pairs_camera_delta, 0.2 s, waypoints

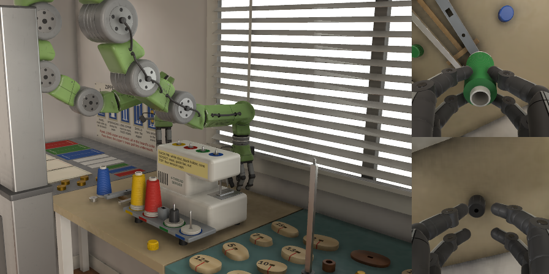R 119 168 1703, -1 98 22, -46 -20 87, 27, tips 19 -22 146, 18 21 146, -18 21 146, -18 -21 146. L -162 48 1856, -1 98 22, -14 -22 97, 17, tips 19 16 146, 18 -17 146, -18 -18 146, -18 18 146. Base. Camera 606, 1 -98 -22

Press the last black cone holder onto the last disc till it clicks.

R: position x=+0 y=+0 z=+0 grip=+1 thumb thumb_x=+0 thumb_y=+0 thumb_z=+0 index index_x=+0 index_y=+0 index_z=+0 middle middle_x=+0 middle_y=+0 middle_z=+0 ring ring_x=+0 ring_y=+0 ring_z=+0 | L: position x=-2 y=+0 z=+1 rotation rx=-0.3 ry=-0.7 rz=+0.1 grip=-15 thumb thumb_x=+0 thumb_y=-15 thumb_z=-6 index index_x=+0 index_y=+22 index_z=-10 middle middle_x=+0 middle_y=+24 middle_z=-10 ring ring_x=+0 ring_y=-22 ring_z=-9 | base forward=+0 left=+0 turn_left=+0.0
